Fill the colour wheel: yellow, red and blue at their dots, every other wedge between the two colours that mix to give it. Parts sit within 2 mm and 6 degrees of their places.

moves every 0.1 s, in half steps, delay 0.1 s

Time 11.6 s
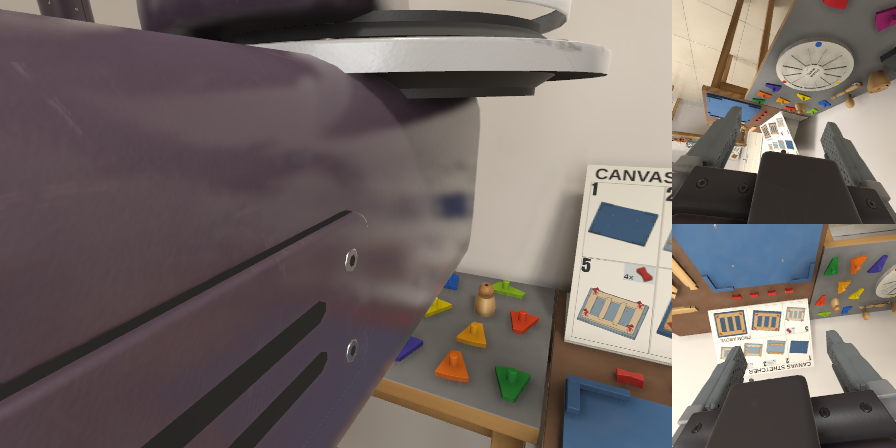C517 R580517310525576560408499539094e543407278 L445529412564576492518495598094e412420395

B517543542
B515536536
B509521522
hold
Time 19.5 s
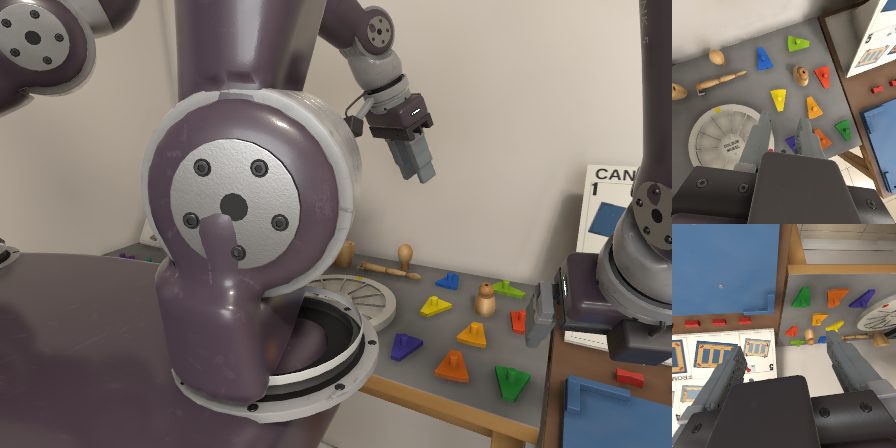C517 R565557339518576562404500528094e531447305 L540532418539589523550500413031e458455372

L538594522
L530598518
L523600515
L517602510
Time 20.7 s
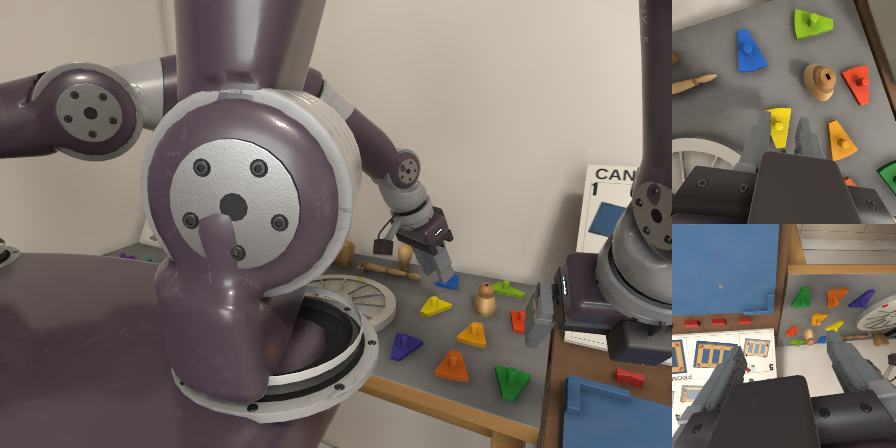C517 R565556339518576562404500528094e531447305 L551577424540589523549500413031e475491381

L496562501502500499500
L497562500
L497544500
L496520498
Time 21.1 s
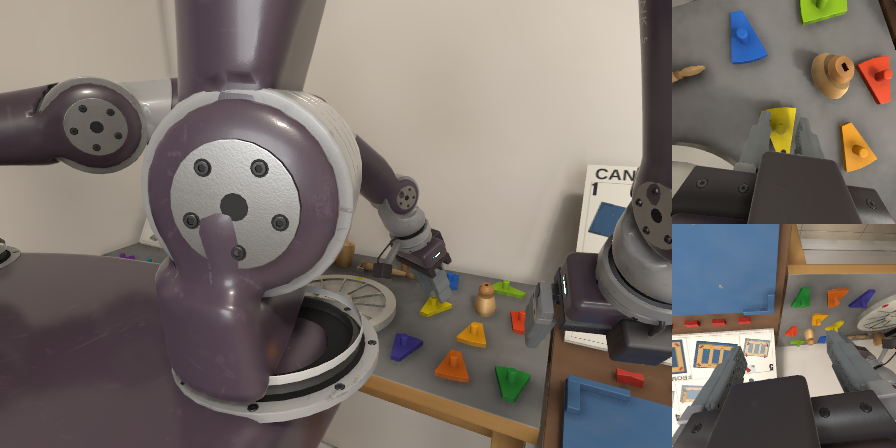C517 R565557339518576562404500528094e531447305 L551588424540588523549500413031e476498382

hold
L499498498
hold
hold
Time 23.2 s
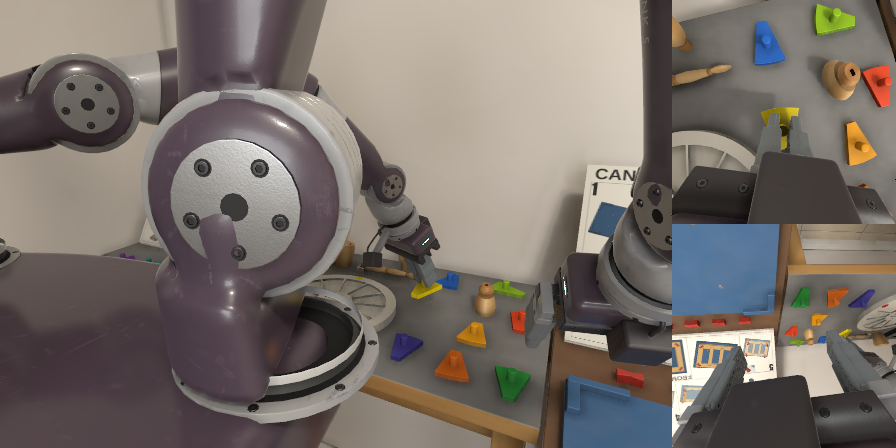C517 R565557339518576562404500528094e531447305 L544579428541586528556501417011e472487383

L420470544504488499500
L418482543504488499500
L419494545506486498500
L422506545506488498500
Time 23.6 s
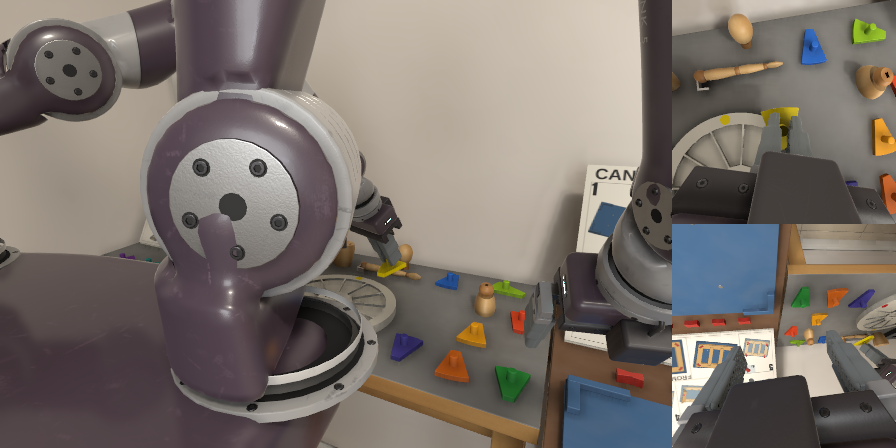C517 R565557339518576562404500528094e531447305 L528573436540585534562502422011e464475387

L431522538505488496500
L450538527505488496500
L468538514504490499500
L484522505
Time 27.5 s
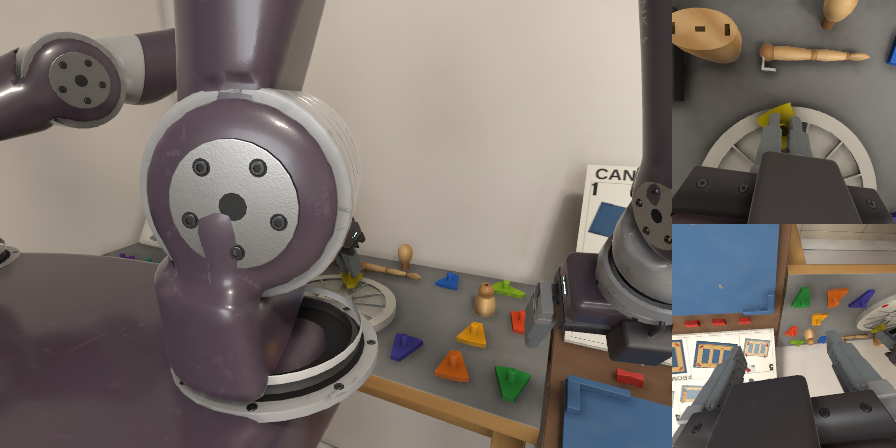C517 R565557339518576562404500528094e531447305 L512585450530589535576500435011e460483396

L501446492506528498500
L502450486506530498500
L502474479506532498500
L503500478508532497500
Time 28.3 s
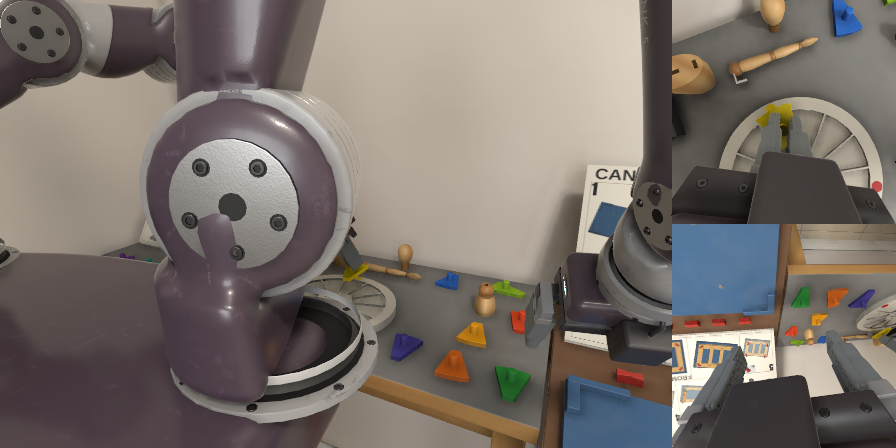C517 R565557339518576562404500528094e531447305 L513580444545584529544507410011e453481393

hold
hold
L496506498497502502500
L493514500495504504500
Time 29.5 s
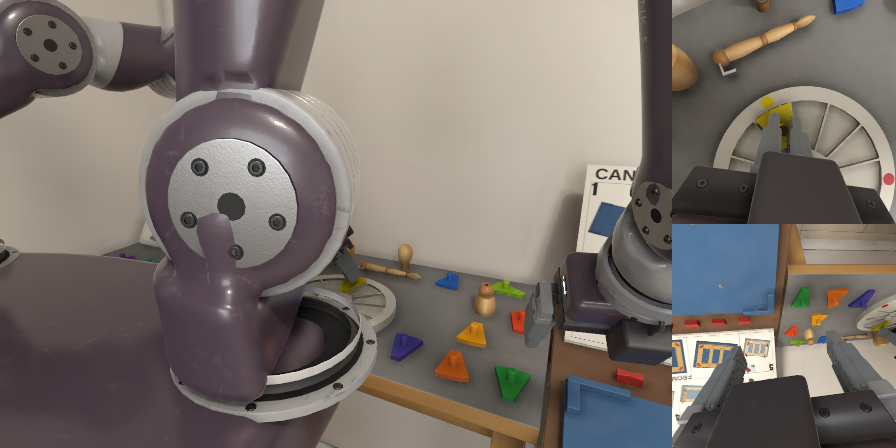C517 R565557339518576562404500528094e531447305 L512586444544588520539501408011e454485397

hold
L499500498
hold
hold
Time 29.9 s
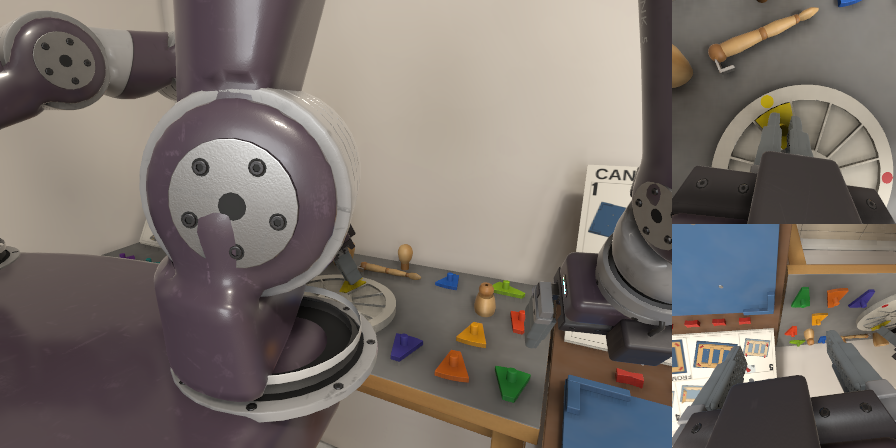C517 R565556339518576562404500528094e531447304 L512587444541590516539498408011e455485398

L499500498500500500511
hold
hold
hold
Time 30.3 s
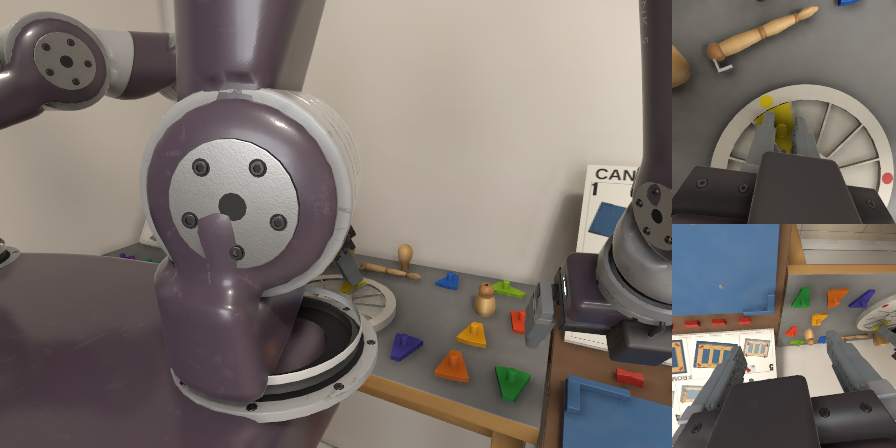C517 R565557339518576562404500528094e531447304 L512587443541590516539498408022e455486398

L494492499
L486472498
L472450496498502501500
L445442489500502503500
L418442483500502503500
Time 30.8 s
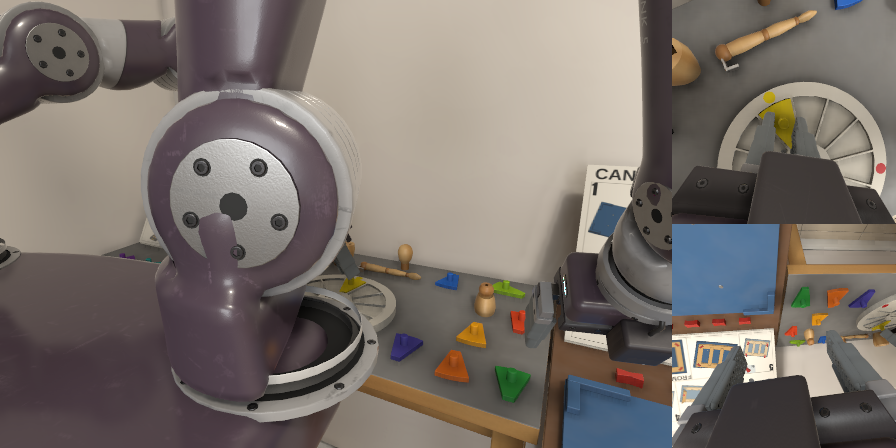C517 R565557339518576562404500528094e531447304 L509582443541590516539498408022e453480397

L401452481
L393464479500502503500
L389476477
L389484477500504503500
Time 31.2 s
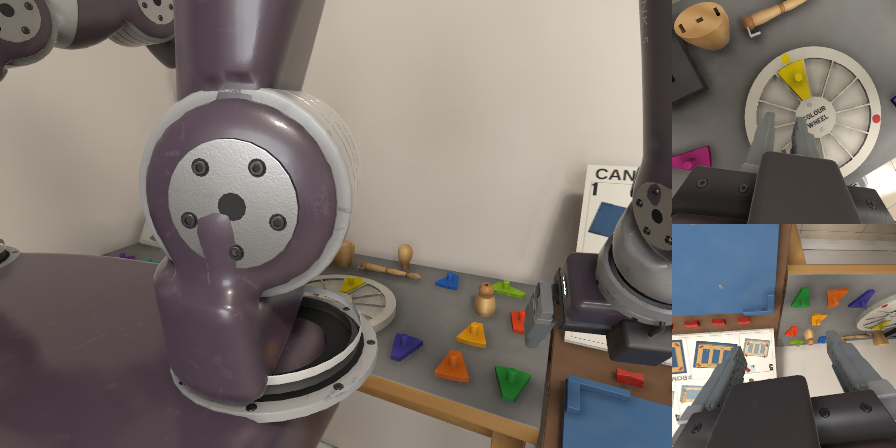C517 R565556339518576562404500528094e531447304 L490571440541590516538499407022e440466393

L386494477498504504500e439472488
L387504478498502504500e444480494
L389520480500502503500
L397534478501502504500
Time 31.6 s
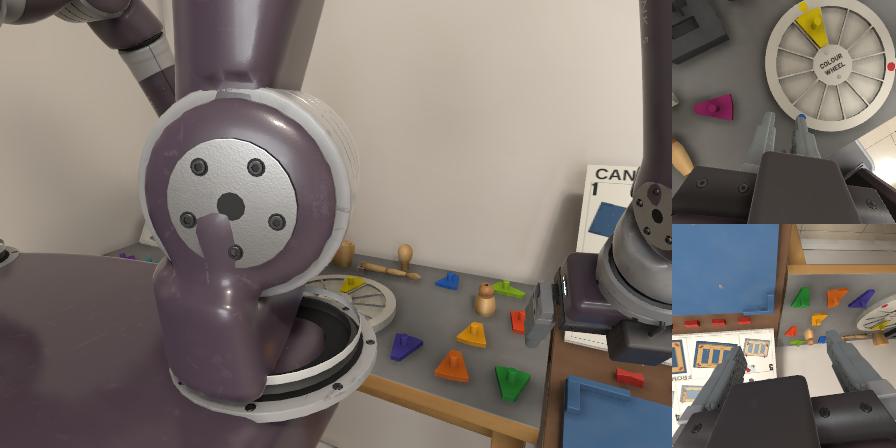C517 R565557339518576562404500528094e532447305 L466569435540591515536499407022e427460390

L425546483499502506500
L455550489
L479534495
hold
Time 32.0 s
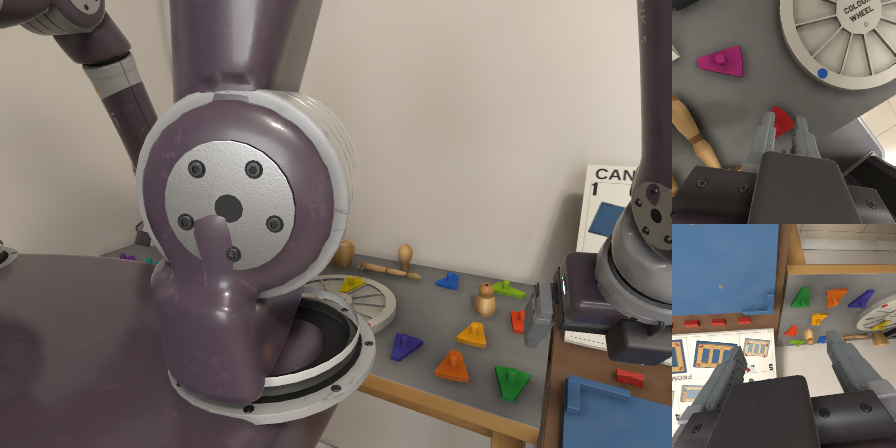C517 R565556339518576562404500528094e531447305 L450578432538591514534500406022e419465391

hold
hold
hold
L495524504500500500508
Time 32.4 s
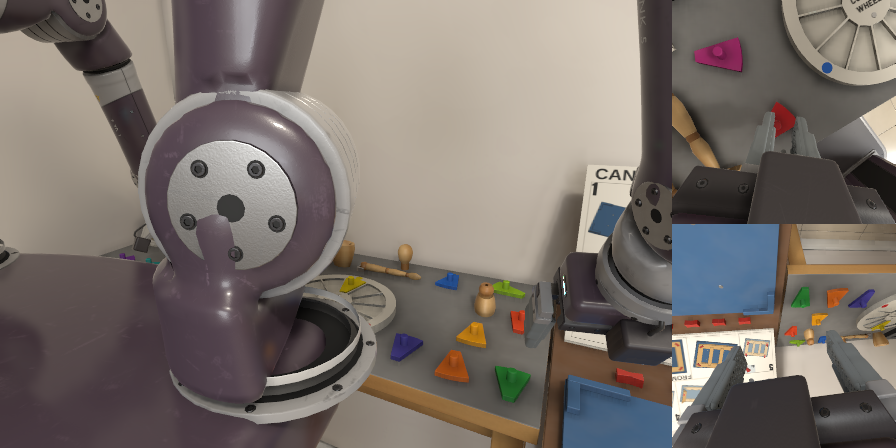C517 R565556339518576562404500528094e531447305 L450580432538592514534500406022e419466391

L495546506
L496546505
L498532501
L498516497
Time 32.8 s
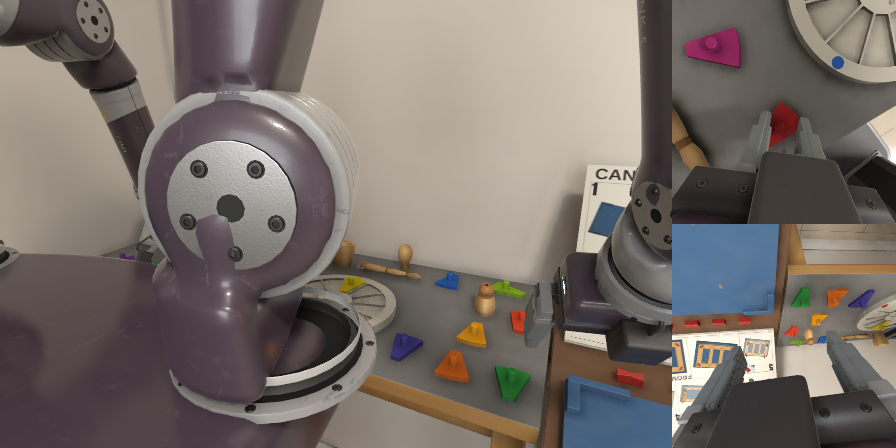C517 R565556339518576562404500528094e531447305 L449588433538592513534499406030e419473394

hold
hold
L498498501
L498498501500502500469
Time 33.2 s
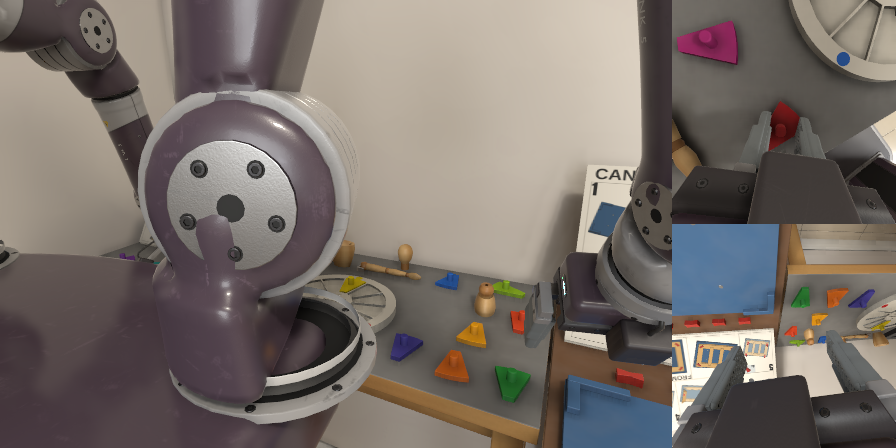C517 R565556339518576562404500528094e531447305 L449590432538592513534500406030e419475394

hold
hold
hold
L500496497
L511474495500510497500
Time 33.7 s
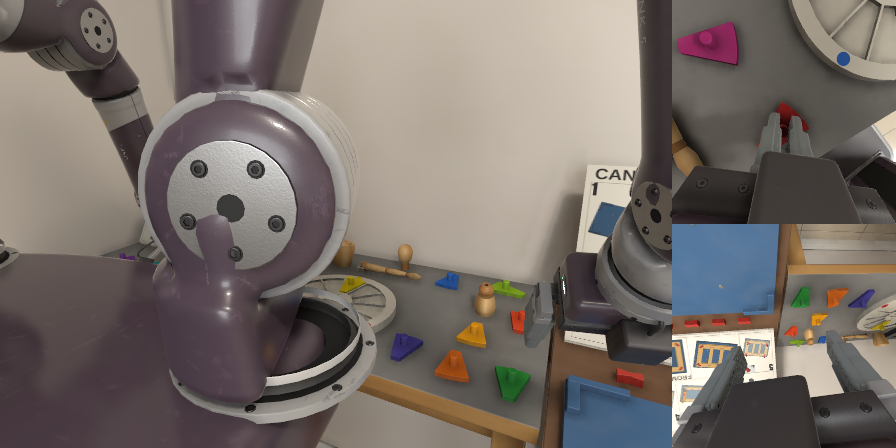C517 R565556339518576562404500528094e531447305 L449590433538592513534500406011e419475395

L525450489500520497500
L547442480498526497500
L567446473496526495500
L581456468496526495500
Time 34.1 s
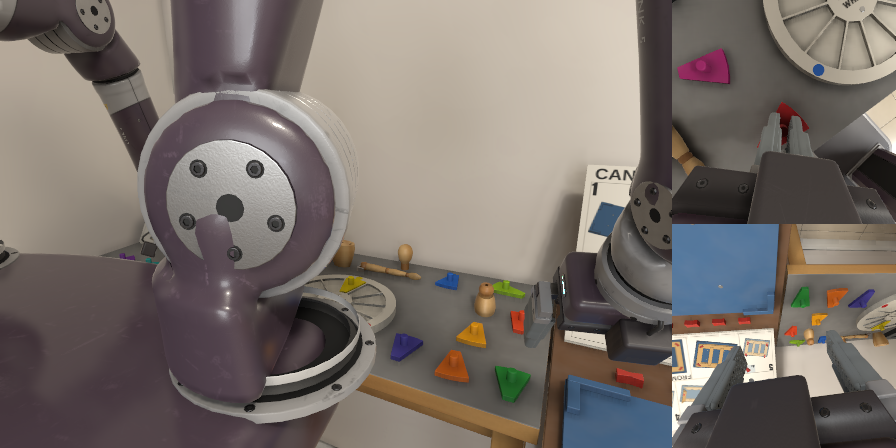C517 R565556339518576562404500528094e531447305 L455581430540591508522499402011e421468393

L588462468496528495500
L591472468496528495500
L592478467496526495500
L593484464496526495500e549504496
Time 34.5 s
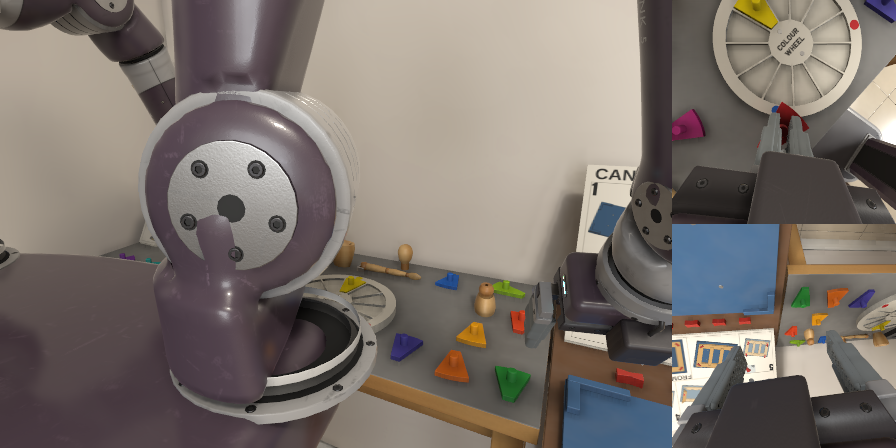C517 R565556339518576562404500528094e531447305 L473573424543590498502497400011e430464390

Re503498500 L591490465498526494500e552508499
L591498465496526495500
L591506465496526495500
L588516468496526495500
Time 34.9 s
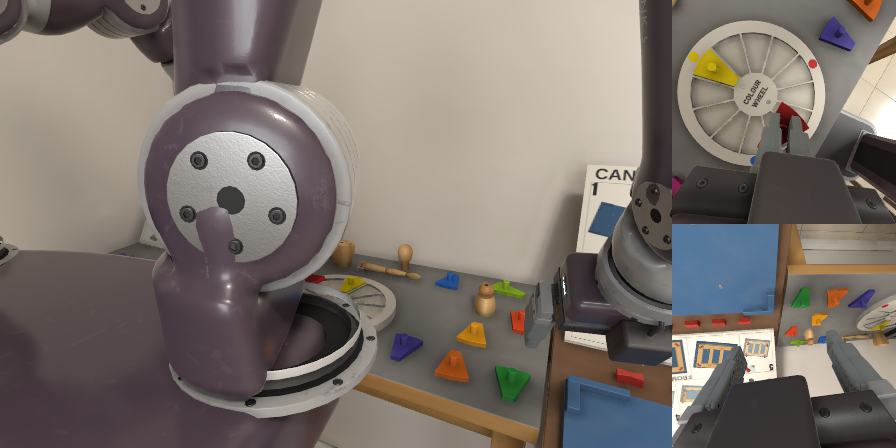C517 R565557339518576562404500528094e532447305 L494572417544589488483495402011e441466389

L582528470496526495500
L559542476496526495500
L534546482496524495500
L513530491499514496500
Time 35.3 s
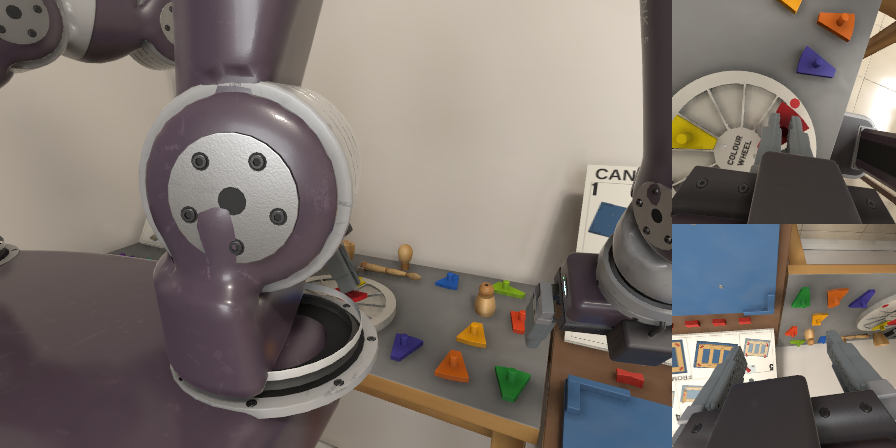C517 R565557339518576562404500528094e532447305 L511578411542588477464492407011e452477391

hold
L499500498
hold
hold
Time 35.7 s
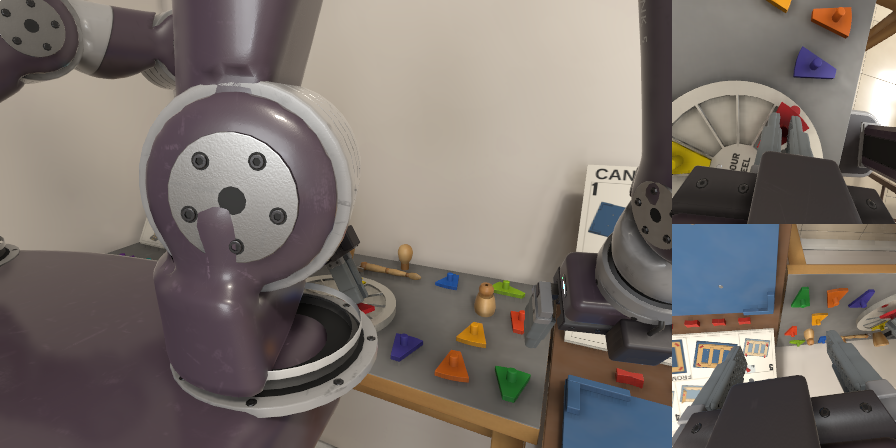C517 R565556339518576562404500528094e532447304 L513582410542587474458493410011e454482392

L497510502500502500500
L495520504503502500500
L495516506506502501500
L493508508506500501500
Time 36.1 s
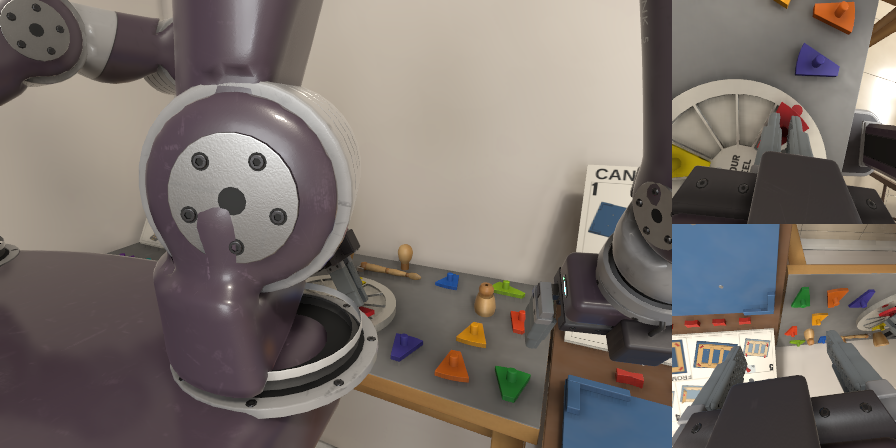C517 R565557339518576562404500528094e532447305 L513585410541587474457493410011e455484392

L494504505508500504500
L497504500512500506500
L500506497513500508500
L499504496510500507500
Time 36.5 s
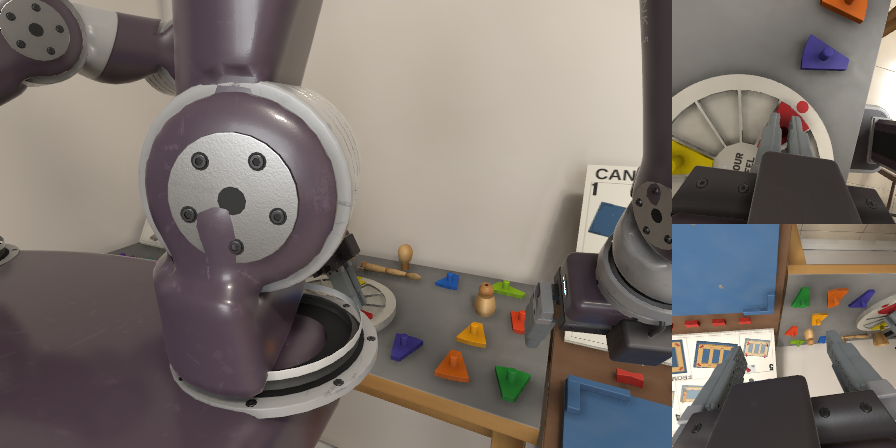C517 R565557339518576562404500528094e532447304 L512586411539590479457498410011e456483391

L500502497
hold
hold
L497498500502500499511
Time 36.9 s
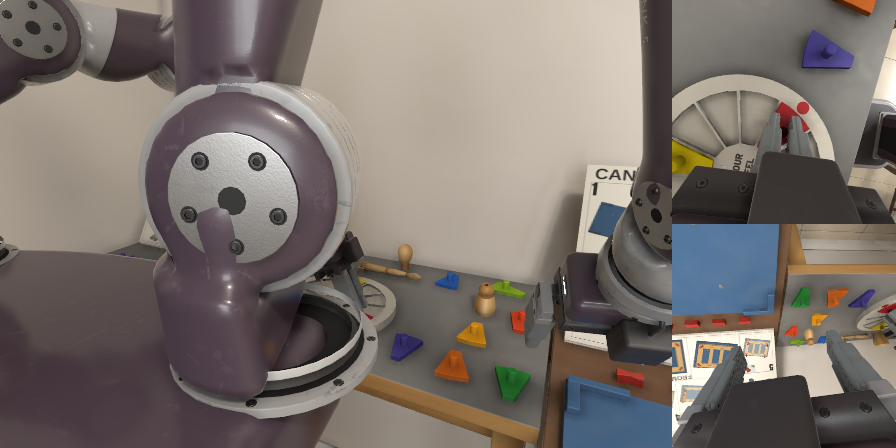C517 R565556339518576562404500528094e532447305 L512587411536592483457500410011e457483390

hold
hold
hold
L490488503500492500500
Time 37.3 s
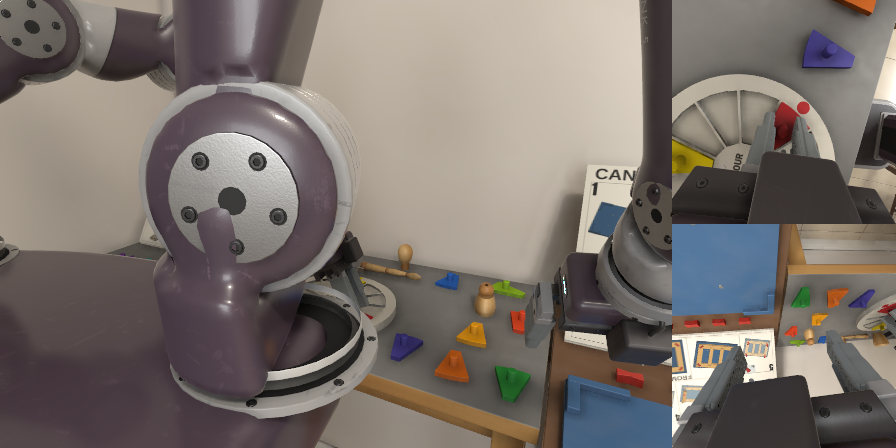C517 R565557339518576562404500528094e532447305 L512587411536592484457501410022e457483390

L478466511500480500500
L458452524499472498500
L436450537499470498500
L419458545497468500500
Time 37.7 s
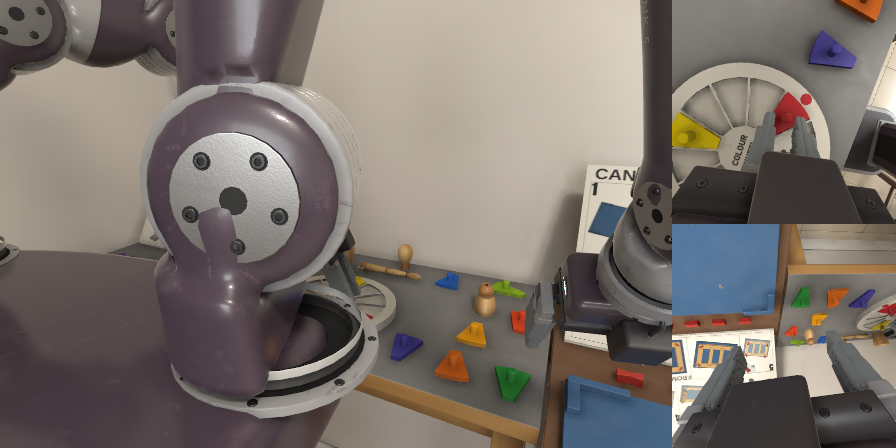C517 R565557339518576562404500528094e532447305 L508581414538592489469501405022e452476389

L412466549498468501500
L409474552500468500500
L408478550500468500500
L408480550500468500500
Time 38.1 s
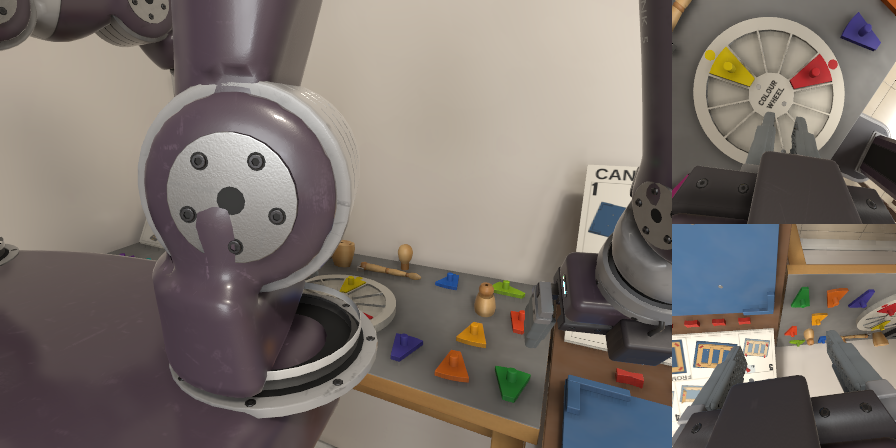C517 R565557339518576562404500528094e532447305 L490574424541591497492501400022e440467390

L406482551500470500500
L405486553500470500500
L405488553500468500500
L406490551500468500500
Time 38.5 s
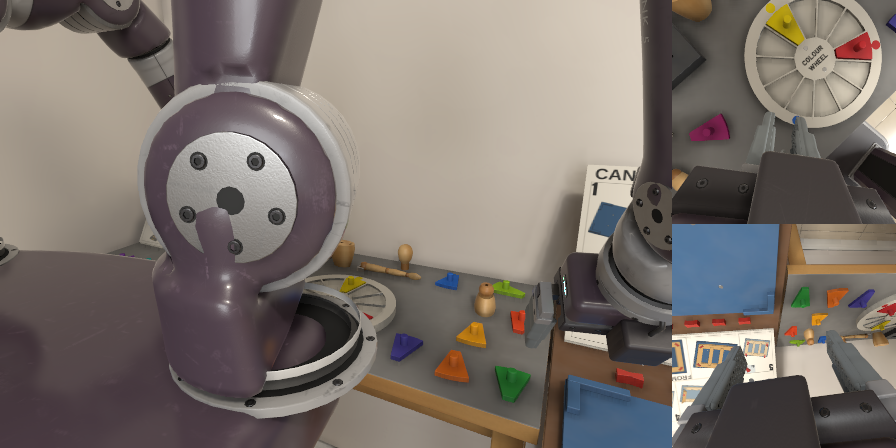C517 R565556339518576562404500528094e532447305 L470570435541591507515501401022e428463392

L405490553500468500500
L405494553500468500500
L405494553500468500500
L406496551500468500500
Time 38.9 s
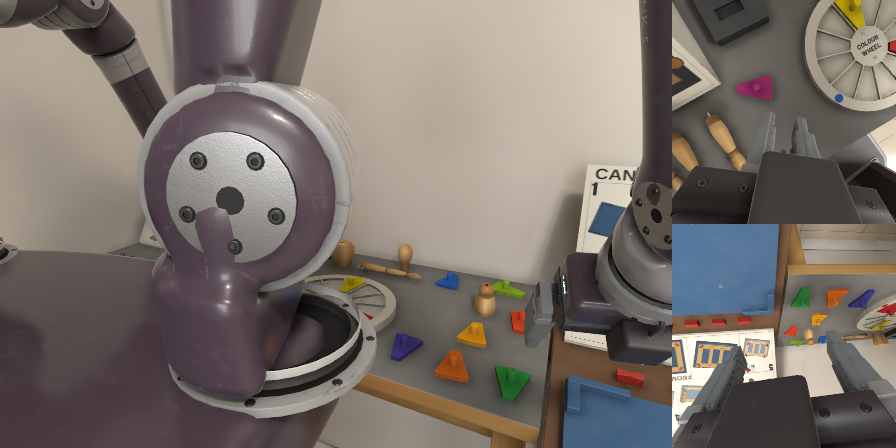C517 R565556339518576562404500528094e532447304 L450568447539590516538500408022e417462395

L405498553501468502500
L405500553501468502500
L403500551500468500500
L402502552502468499500
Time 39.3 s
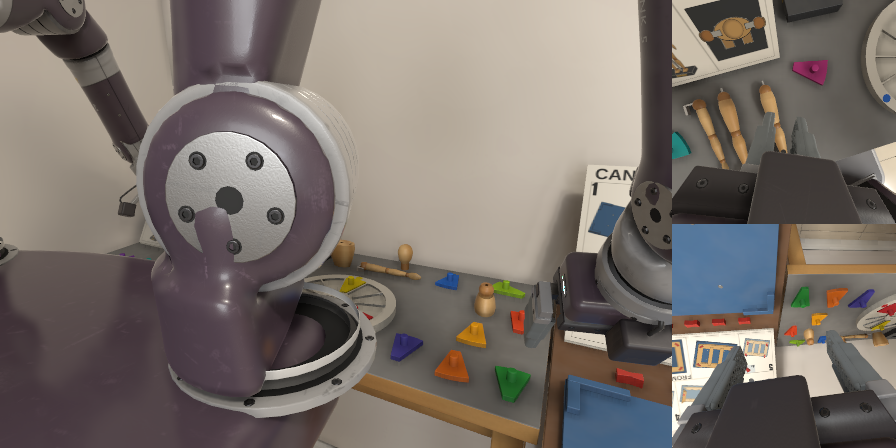C517 R565556339518576562404500528094e532447304 L430568458535590525559500419022e408464398

L405506553502468499500
L403510551501468502500
L403512551501466502500
L406518551503466500500
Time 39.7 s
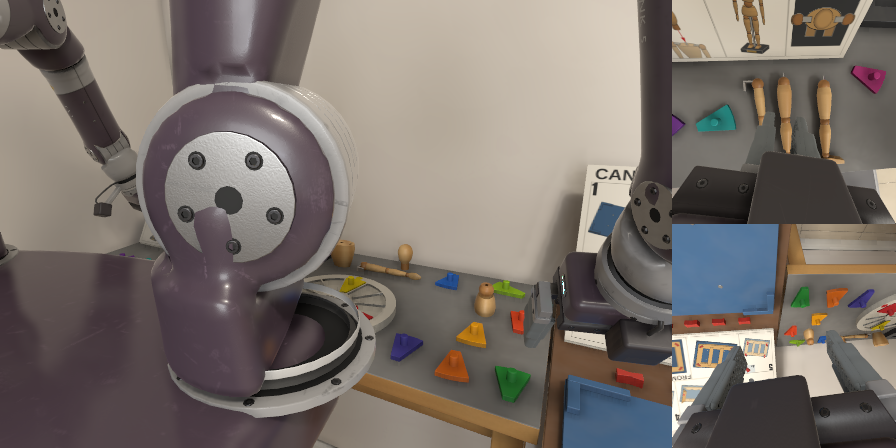C517 R565556339518576562404500528094e532447304 L410569470529590533576499435022e399468402

L408526550503468500500
L419536542503468500500
L441542528503468500500
L465536516503474500500
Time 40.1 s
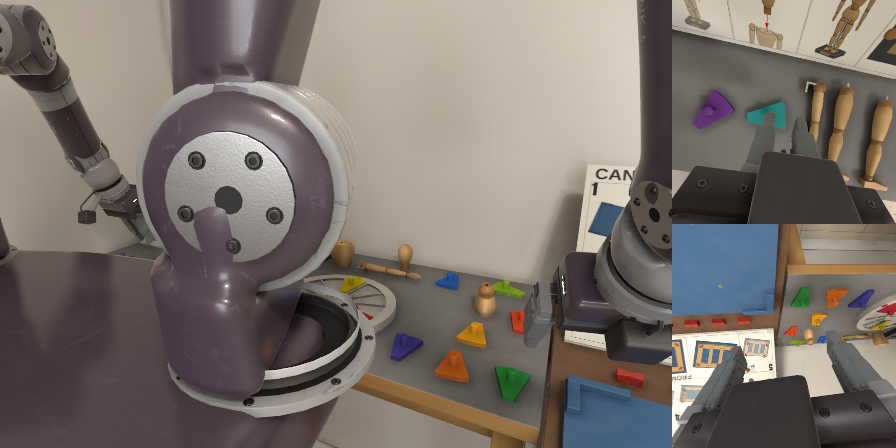C517 R565556339518576562404500528094e532447304 L391575480520590539589499455022e390476408

L485518506
hold
hold
hold
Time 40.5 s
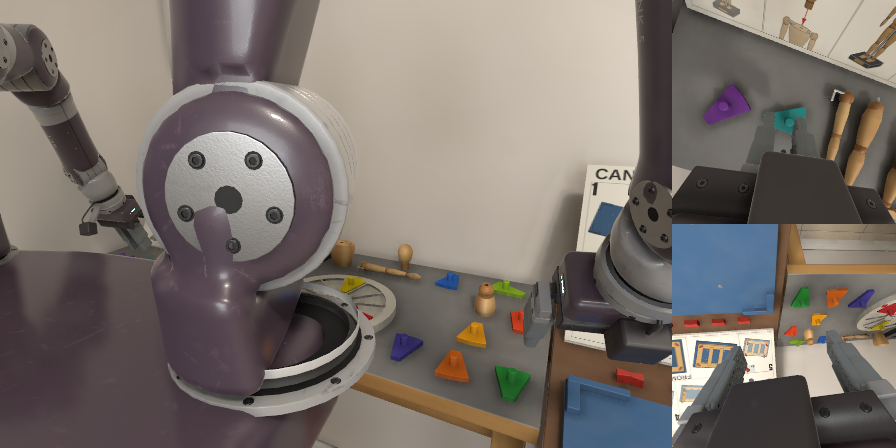C517 R565556339518576562404500528094e532447305 L386580482516589542594500465022e389480409

hold
L502498499
hold
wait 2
R500498500499498498500
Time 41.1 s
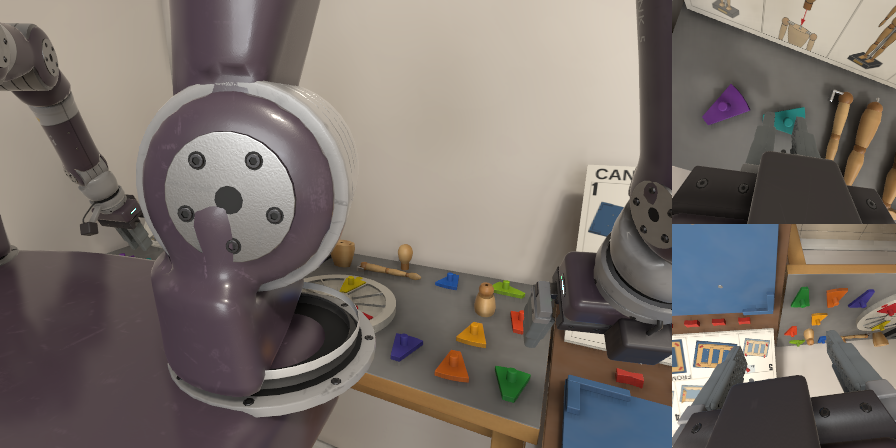C517 R565556339518576562404500528094e532447305 L387580482515589542594500465022e389480409

R507500510497484492500
R517500527493460480500
R528502549488434467500
R539504573483408453500
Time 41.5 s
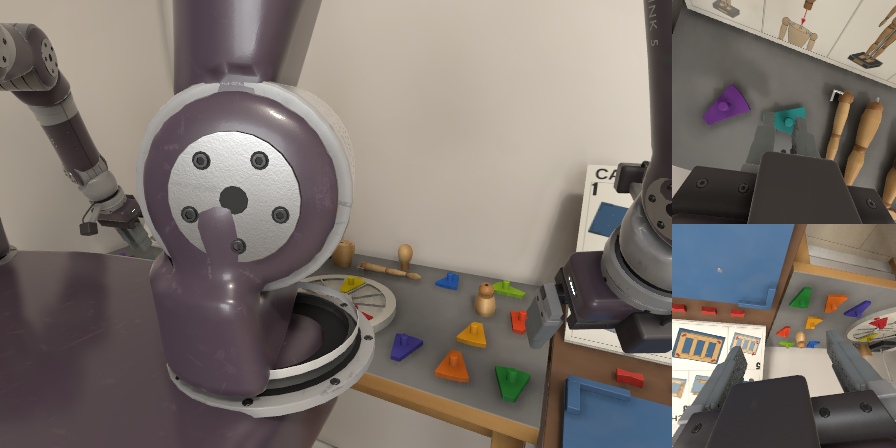C517 R567557344513577562401511506094e533448306 L387580482516589542594500465022e389480409

R544504597481386440500
R542504625482368429500
R536502650486356421500
R523500674490348415500
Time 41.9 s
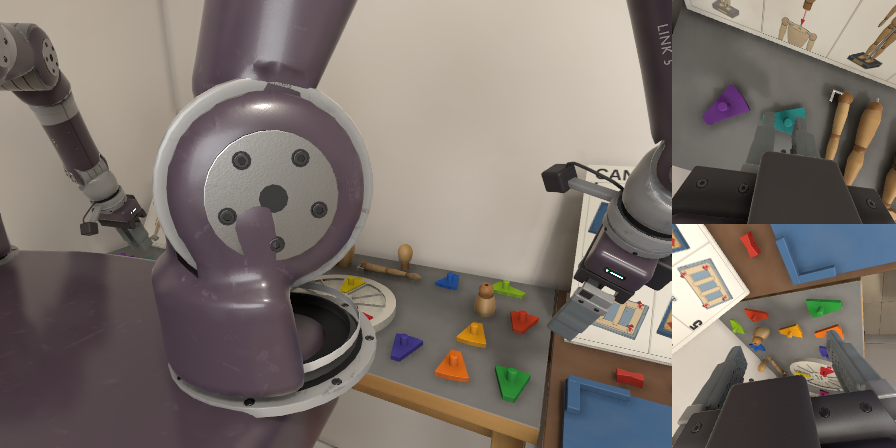C517 R576558367497584555448545428094e540452320 L387580482515589542594500465022e389480409

R506496691495348415500
R485490699499354417500
R466486694502366422500
R451482677505382429500
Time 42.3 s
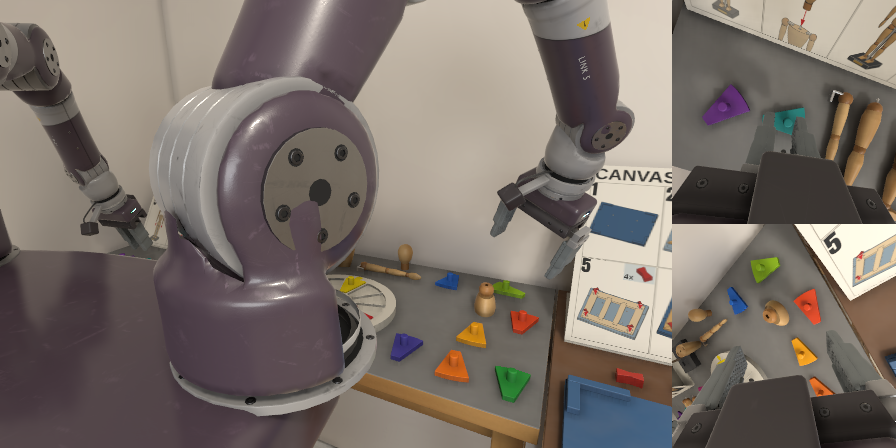C517 R576558409494589545567537436094e540461344 L387580483515589542594500465022e389480409

R444482647507404442500
R448484612507428455500
R462486573508452470500
R479492533505478486500
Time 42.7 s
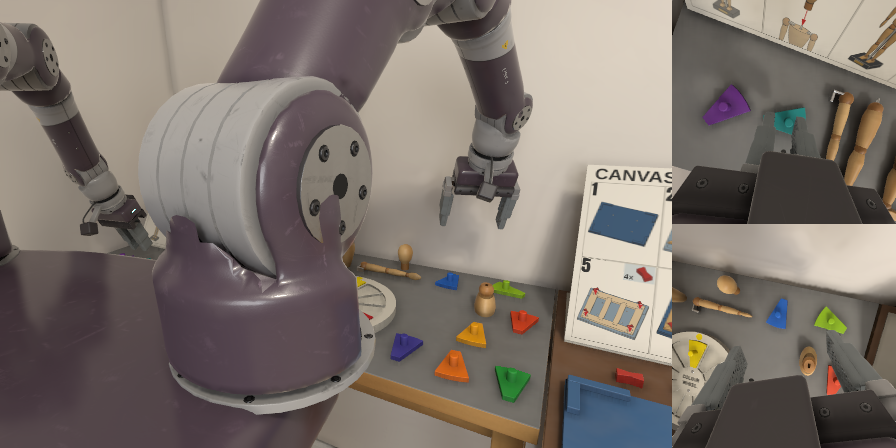C517 R565555438499589545600504494094e532469361 L386580483515589542594500465022e389480409

R495496506502494496500
hold
hold
hold
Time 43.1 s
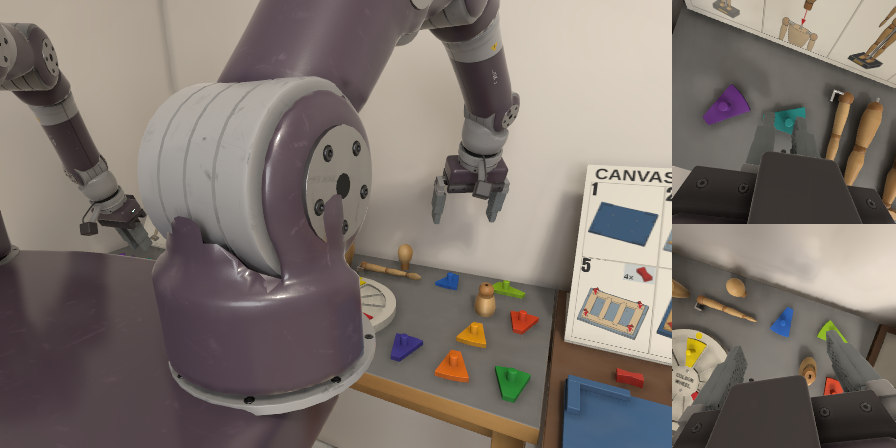C517 R563555440500589546600500500094e530469362 L386580482516589542594500465022e389480409

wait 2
R499496496
hold
R500498497
hold
